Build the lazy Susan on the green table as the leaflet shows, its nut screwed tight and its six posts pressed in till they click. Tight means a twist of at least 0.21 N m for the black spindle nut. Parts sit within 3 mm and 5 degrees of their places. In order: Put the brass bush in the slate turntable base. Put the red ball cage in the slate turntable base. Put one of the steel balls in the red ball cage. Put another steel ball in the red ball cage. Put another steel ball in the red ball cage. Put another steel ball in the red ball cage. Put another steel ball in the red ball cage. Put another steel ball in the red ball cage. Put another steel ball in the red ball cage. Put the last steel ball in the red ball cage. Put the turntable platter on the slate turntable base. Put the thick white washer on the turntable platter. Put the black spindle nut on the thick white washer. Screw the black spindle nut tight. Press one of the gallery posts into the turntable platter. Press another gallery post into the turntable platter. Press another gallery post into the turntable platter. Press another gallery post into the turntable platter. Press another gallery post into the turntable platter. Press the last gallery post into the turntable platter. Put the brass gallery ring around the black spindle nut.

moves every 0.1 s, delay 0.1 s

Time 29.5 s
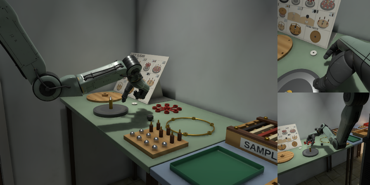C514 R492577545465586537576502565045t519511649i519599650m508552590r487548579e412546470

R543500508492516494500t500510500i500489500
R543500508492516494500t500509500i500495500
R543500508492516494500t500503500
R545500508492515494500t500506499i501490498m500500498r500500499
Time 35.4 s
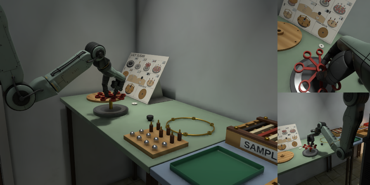C514 R464571540485597520579500562014t520532649i521575651m509554576r487552568e387554465

hold
hold
hold
R500500500499500499500
R500501500496500498500
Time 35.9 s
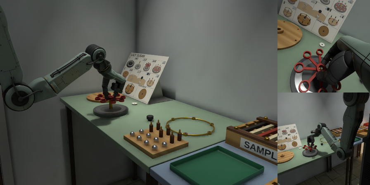C514 R464573540484597520579500562014t520532649i521575651m509554576r487552568e387554464

R499502500496500497500
R499503500498500498500
R499505500
R500505500
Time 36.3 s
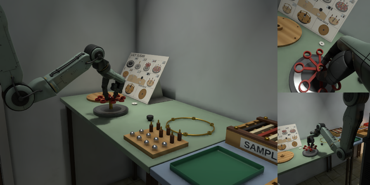C514 R464574540487598516579500562014t520532649i521575651m509554576r487552568e386554464

hold
R500501500
hold
hold
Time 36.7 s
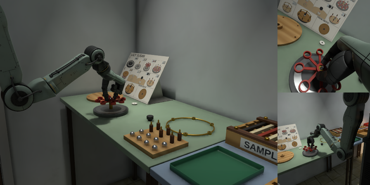C514 R464575540487598516579500562014t520532649i521575651m509554576r487552568e386555464

R500504500
R500510500
R500517500
R500521500
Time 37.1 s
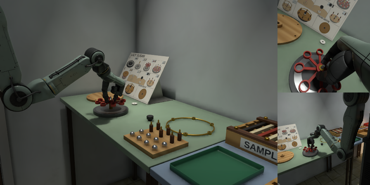C514 R464578540487598516579500562014t520532649i521575651m509554576r487552568e385555464

R500518500
R500512500
hold
R500501499
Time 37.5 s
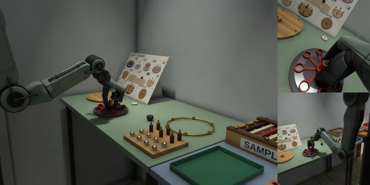C514 R464586540487598516579500562014t520532649i521575651m509554576r487552568e383555462

hold
R500500500
Rt502512497i502489497r500500499
Rt501504499i501496499r500500499
R500499500t500499500i500501500r500500501
Rr500500501
R500499500t500499500i500501500
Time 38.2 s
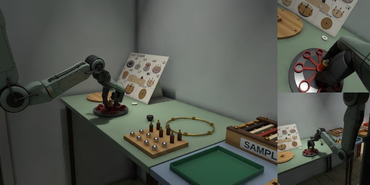C514 R464585540487598516579500562016t520530649i521577651m508554576r487551568e383555462

R500495500t500499500i500501500
R500490500t500497500i499503500
R500484500t500495500i499507499m500498503r500499503
R500480500t500493499i499510499m500499504r500499506
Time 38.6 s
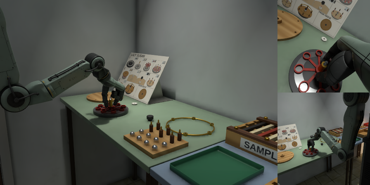C514 R464581540487598516579500562021t520527649i520580651m509554577r487551569e384555463

R500482500m500499509r500499506
R500488500t500498500m499499509r500499506
R500495500t500501500m499500507r500498505
R500498500r500499504
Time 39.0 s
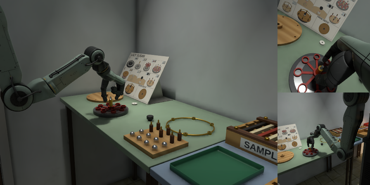C514 R464576540487598516579500562028t520523649i520588650m508552586r487550576e385555464

Rm500500502r500499502
Rm500500502r500500501
hold
Rt499496501i499505501
Rt499485502i499517502
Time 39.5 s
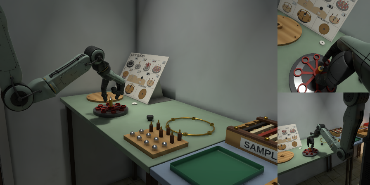C514 R464575540487598516579500562029t520523649i520590650m508552589r487549579e386555464

Rt500473501i500527500
Rt501470498i501525498
Rt501478497i501519497
hold
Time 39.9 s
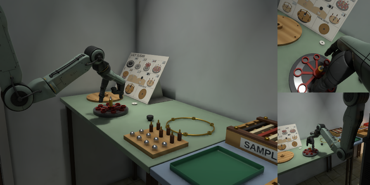C514 R464575540487598516579500562077t520490648i520621649m508552589r487549579e386555464

hold
hold
R502500495t500502501i500493502
R505500487499501500500t500505501i500490501
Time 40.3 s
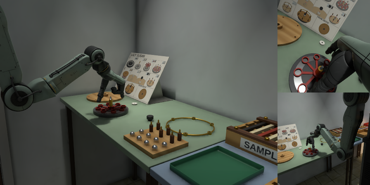C514 R464575540487598516579500562083t520487647i520625648m508552589r487549579e386555464

R508500475498502500500t500508501i500488501
R511500465498504499500t499510501i499490500
R514500459496508498500t499510500i499490500
R515500455494511497500i500489498
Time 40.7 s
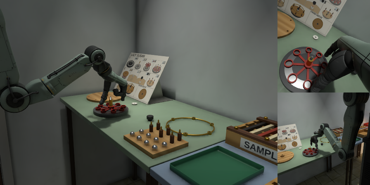C514 R469576525490599513583501556062t519498650i519608650m508552589r487549579e383555461

R516500454493513497500t500504498i500489492
R516501454492514497500t500503498i501490487
R516500454491514496500t500507500i502492484
R516500454491514496500t500508500i502492489
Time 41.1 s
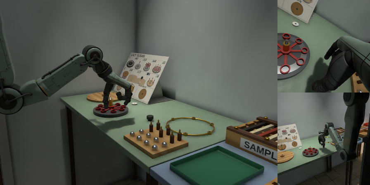C514 R476576506495600506592502540050t519504648i520593639m508552589r487549579e381556458

R516500454492514497500t500509495i501496495
R516500454492514497500t501511487i501496499
R517500454492514496500t502511481
R517500454492514496500t502511485i500498499
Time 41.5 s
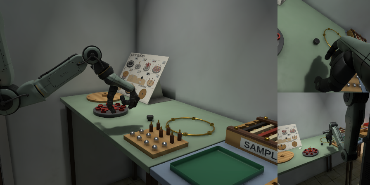C514 R484576483501600494599500517030t521520636i522586631m508552589r487549579e379556457

R516501454492512497500t499502501i500497499
R516502455493511497500t499506504i501491497m500500497r500500498
R515505458494508497500t501500498i500501500m500500501r500500501
R513509464496505498500t502501494m500500501r500500501
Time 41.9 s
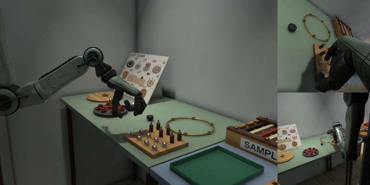C514 R490577462503599485600497501021t521526633i523581629m508552588r487549579e381556456

R509512477498503499500t501499495
R504512489i500499500
R501507497t500501499i500501500
Rt500501500i500501500
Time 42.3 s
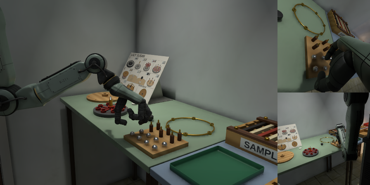C514 R493581456503599483600497499024t522526628i522585630m508552590r487549580e381556455

Ri500501500
hold
hold
R501508500t500503500i500497500
R501517500t500505500i500495500
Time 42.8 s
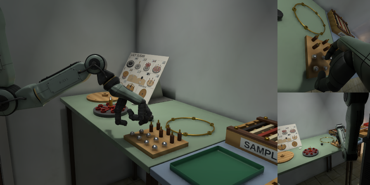C514 R493581456503598483600497499023t522527629i522586630m508552590r487549580e380556455

R500520500
R500519500t500503500i500495500
R500514500i500495500
R500508500t500501500i501495500
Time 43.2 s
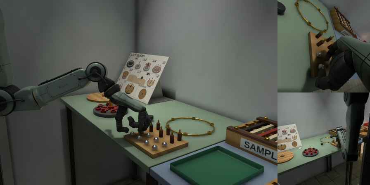C514 R493589456503598483600497499016t522531629i523581630m508552590r487549580e378556455

Rt500502500i501495500
Rt500503500i500495500
Rt500504500i500495500
Rt500504500i500495500
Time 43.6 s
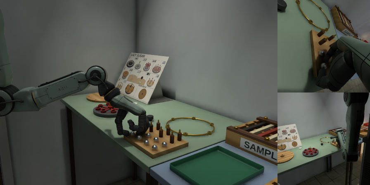C514 R493591456503598483600497499010t522534629i524574630m508552590r487549580e378556455

Rt500499500i501495500
Ri501495500
Rt500501499i500499499m500500499r500500499
Rt501505498i500498498m500500496r500500497
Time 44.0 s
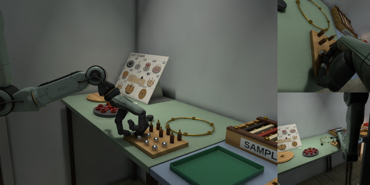C514 R493591456503598483600496499007t522534629i525570631m508552590r487549580e378556455

R500499500t501506498r500500496
R500493500i501496498m500500496r500500496
R500486501t500504499m500500496r500500497
R499480508m500500496r500500497
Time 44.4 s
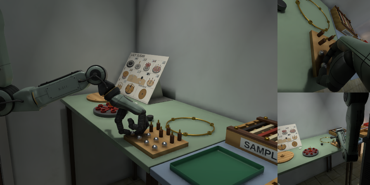C514 R493589456503598483600496499005t523537628i524570630m508553585r487549575e378556455

R497477518500499500500m500500496r500500497
R494481533500497501500m500500496r500501497
R493486546501495501500m500500496r500501497
R492491551502492501500
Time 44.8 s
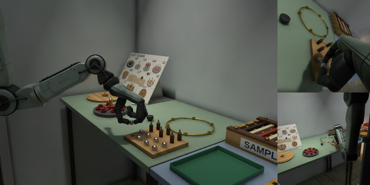C514 R491581464503598483600497501005t522537629i525570630m508553580r487549572e380556456

R491494552503489501500m500501497r500501497
R490494551504488501500
R489494551504487502500
R488495551504487502500r499501499
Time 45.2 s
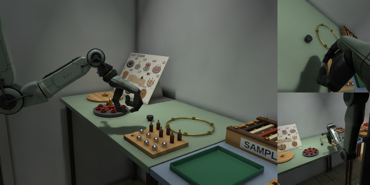C514 R487578490505599487598497518006t522537629i525570630m508554576r487551568e382555459

R487495551504487502500
R484494550504487501500
R482494550504487501500
R480494549504487502500
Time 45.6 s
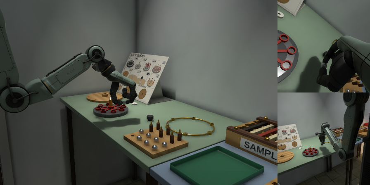C514 R482576510505600492594498534006t522537629i525570630m508554576r486551568e384555462

R479494548504487502500
R478495547504487501500
R476495547504488501500
R475497547503490502500
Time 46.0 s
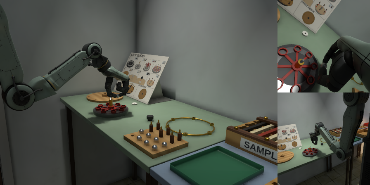C514 R473573531505600497586498552006t522537629i525570630m508554576r486551567e386554466

R475501545503491502500
R479508540503493501500
R483516531
R490527518
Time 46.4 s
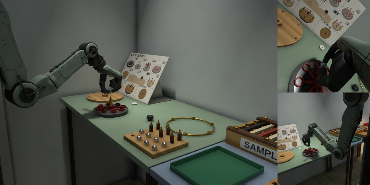C514 R462575553503600501578497563006t522537629i525570630m508554576r486551567e387553471

R497534506501499500500
R500529500
R501519499
R501510499
